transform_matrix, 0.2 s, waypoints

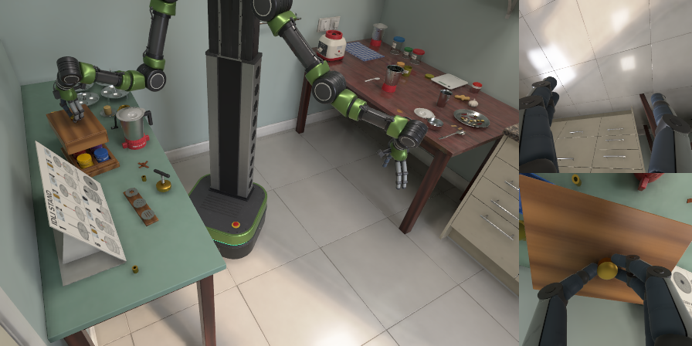R 460 -475 192, 0 0 -100, 22 97 0, 17, tips 0 -17 144, 12 16 146, -12 18 146. L 229 820 127, 5 13 -99, -89 -44 -11, 126, tips 0 75 145, 12 -74 147, -12 -74 147. Base. Camera 1406 594 1012, -73 -20 -66, -32 95 6
right matrix: -0.975 0.224 0.000 0.460 0.224 0.975 -0.004 -0.475 -0.001 -0.004 -1.000 0.192; gripper: 0.017; thumb: 0.000 -0.017 0.144; index: 0.012 0.016 0.146; middle: -0.012 0.018 0.146
left matrix: 0.445 -0.894 0.055 0.229 -0.890 -0.435 0.135 0.820 -0.096 -0.109 -0.989 0.127; gripper: 0.126; thumb: 0.000 0.075 0.145; index: 0.012 -0.074 0.147; middle: -0.012 -0.074 0.147
base: 0.000 0.000 0.000

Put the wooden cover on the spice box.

right matrix: -0.973 0.229 -0.001 0.484 0.229 0.973 0.004 -0.433 0.002 0.004 -1.000 0.181; gripper: 0.002; thumb: 0.000 0.005 0.133; index: 0.012 -0.001 0.139; middle: -0.012 -0.003 0.138
left matrix: 0.445 -0.894 0.055 0.229 -0.890 -0.436 0.134 0.820 -0.096 -0.108 -0.989 0.127
